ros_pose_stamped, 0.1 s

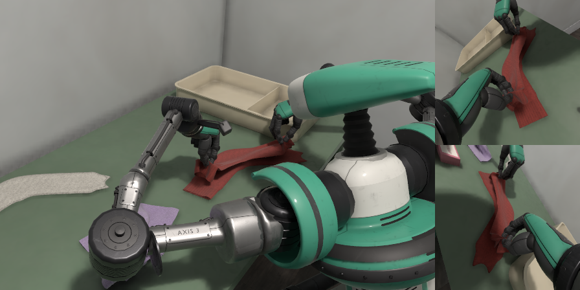R 468 -78 58, 1 1 -100, 42 91 2, 0, tips 16 43 122, 23 57 125, 6 55 124, -10 43 56, -22 42 51. L 457 189 62, 0 -2 -100, -53 85 -2, 0, tips 16 -43 122, 23 -57 125, 7 -56 124, -10 -43 56, -22 -41 51. Base. Camera -281 637 644, 72 -46 -52, -51 -86 6
right_pose: {position: {x: 0.4680, y: -0.0776, z: 0.0584}, orientation: {x: 0.217, y: 0.976, z: 0.008, w: 0.004}}
right_gripper: {position: 0.0000}
right_thumb: {thumb_x: 0.0164, thumb_y: 0.0425, thumb_z: 0.1224}
right_index: {index_x: 0.0229, index_y: 0.0566, index_z: 0.1247}
right_middle: {middle_x: 0.0058, middle_y: 0.0545, middle_z: 0.1237}
right_ring: {ring_x: -0.0101, ring_y: 0.0432, ring_z: 0.0559}
right_little: {little_x: -0.0217, little_y: 0.0415, little_z: 0.0507}
left_pose: {position: {x: 0.4565, y: 0.1890, z: 0.0622}, orientation: {x: 0.275, y: -0.961, z: 0.009, w: 0.002}}
left_gripper: {position: 0.0000}
left_thumb: {thumb_x: 0.0161, thumb_y: -0.0435, thumb_z: 0.1220}
left_index: {index_x: 0.0234, index_y: -0.0567, index_z: 0.1247}
left_middle: {middle_x: 0.0065, middle_y: -0.0556, middle_z: 0.1238}
left_ring: {ring_x: -0.0104, ring_y: -0.0432, ring_z: 0.0560}
left_little: {little_x: -0.0219, little_y: -0.0415, little_z: 0.0511}
base: {forward: 0.0000, left: 0.0000, turn_left: 0.000}

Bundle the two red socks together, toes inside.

right_pose: {position: {x: 0.4571, y: -0.0787, z: 0.0367}, orientation: {x: 0.213, y: 0.977, z: 0.004, w: 0.002}}
right_thumb: {thumb_x: 0.0163, thumb_y: 0.0529, thumb_z: 0.1184}
right_index: {index_x: 0.0218, index_y: 0.0499, index_z: 0.1223}
right_middle: {middle_x: 0.0056, middle_y: 0.0500, middle_z: 0.1216}
right_ring: {ring_x: -0.0100, ring_y: 0.0428, ring_z: 0.0559}
right_little: {little_x: -0.0210, little_y: 0.0407, little_z: 0.0514}
left_pose: {position: {x: 0.4457, y: 0.1878, z: 0.0381}, orientation: {x: 0.274, y: -0.962, z: 0.010, w: 0.004}}
left_gripper: {position: 0.0002}
left_thumb: {thumb_x: 0.0164, thumb_y: -0.0532, thumb_z: 0.1180}
left_index: {index_x: 0.0223, index_y: -0.0509, index_z: 0.1226}
left_middle: {middle_x: 0.0061, middle_y: -0.0507, middle_z: 0.1215}
left_ring: {ring_x: -0.0105, ring_y: -0.0435, ring_z: 0.0559}
left_little: {little_x: -0.0210, little_y: -0.0405, little_z: 0.0518}
base: {forward: 0.0002, left: 0.0000, turn_left: 0.000}
